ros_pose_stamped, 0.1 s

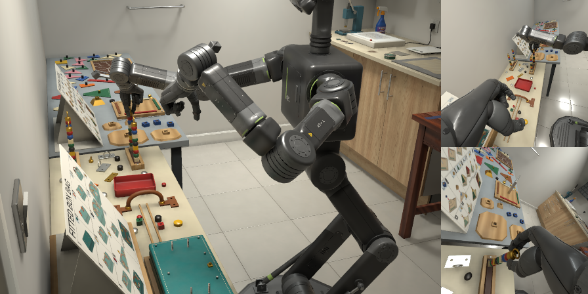R 610 -366 185, 0 0 -100, -29 -96 0, 17, tips 14 30 125, 24 62 126, 6 63 126, -10 42 56, -22 42 51. L 431 203 375, -27 -28 -92, -76 65 2, 29, tips 15 -16 124, 15 -78 125, 6 -44 74, -10 -41 66, -22 -39 59. Base. Camera 525 1438 826, -14 -90 -41, -99 15 1
right_pose: {position: {x: 0.6097, y: -0.3657, z: 0.1846}, orientation: {x: 0.989, y: -0.149, z: 0.000, w: 0.001}}
right_gripper: {position: 0.0172}
right_thumb: {thumb_x: 0.0140, thumb_y: 0.0300, thumb_z: 0.1246}
right_index: {index_x: 0.0244, index_y: 0.0617, index_z: 0.1262}
right_middle: {middle_x: 0.0064, middle_y: 0.0627, middle_z: 0.1256}
right_ring: {ring_x: -0.0098, ring_y: 0.0424, ring_z: 0.0563}
right_little: {little_x: -0.0219, little_y: 0.0417, little_z: 0.0507}
left_pose: {position: {x: 0.4308, y: 0.2029, z: 0.3745}, orientation: {x: 0.410, y: -0.890, z: 0.072, w: 0.187}}
left_gripper: {position: 0.0293}
left_thumb: {thumb_x: 0.0150, thumb_y: -0.0163, thumb_z: 0.1244}
left_index: {index_x: 0.0149, index_y: -0.0776, index_z: 0.1253}
left_middle: {middle_x: 0.0062, middle_y: -0.0436, middle_z: 0.0741}
left_ring: {ring_x: -0.0100, ring_y: -0.0407, ring_z: 0.0656}
left_little: {little_x: -0.0217, little_y: -0.0386, little_z: 0.0593}
base: {forward: 0.0000, left: 0.0000, turn_left: 0.000}

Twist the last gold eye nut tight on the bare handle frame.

right_pose: {position: {x: 0.6092, y: -0.3660, z: 0.1846}, orientation: {x: 0.997, y: -0.076, z: -0.001, w: 0.002}}
right_gripper: {position: 0.0214}
right_thumb: {thumb_x: 0.0140, thumb_y: 0.0275, thumb_z: 0.1246}
right_index: {index_x: 0.0244, index_y: 0.0642, index_z: 0.1262}
right_middle: {middle_x: 0.0064, middle_y: 0.0657, middle_z: 0.1257}
right_ring: {ring_x: -0.0099, ring_y: 0.0417, ring_z: 0.0567}
right_little: {little_x: -0.0216, little_y: 0.0418, little_z: 0.0507}
left_pose: {position: {x: 0.4309, y: 0.2033, z: 0.3744}, orientation: {x: 0.410, y: -0.890, z: 0.072, w: 0.187}}
left_gripper: {position: 0.0295}
left_thumb: {thumb_x: 0.0151, thumb_y: -0.0159, thumb_z: 0.1244}
left_index: {index_x: 0.0150, index_y: -0.0775, index_z: 0.1253}
left_middle: {middle_x: 0.0061, middle_y: -0.0435, middle_z: 0.0737}
left_ring: {ring_x: -0.0100, ring_y: -0.0406, ring_z: 0.0652}
left_little: {little_x: -0.0215, little_y: -0.0386, little_z: 0.0593}
